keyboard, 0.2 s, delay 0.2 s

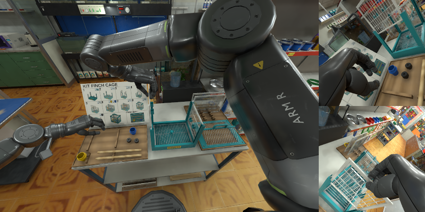R -46 272 368, 15 99 3, 92 -15 36, 0, tips 16 42 124, 20 55 126, 3 52 125, -12 48 121, -28 51 109. L -297 455 306, 36 88 30, -68 47 -57, 16, tips 15 -31 125, 24 -62 125, 6 -62 125, -10 -40 66, -21 -39 60. Base. Head -5 43. Camera 627, 0 68 73, 100 0 0

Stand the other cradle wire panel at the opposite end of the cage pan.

R> f32 e1
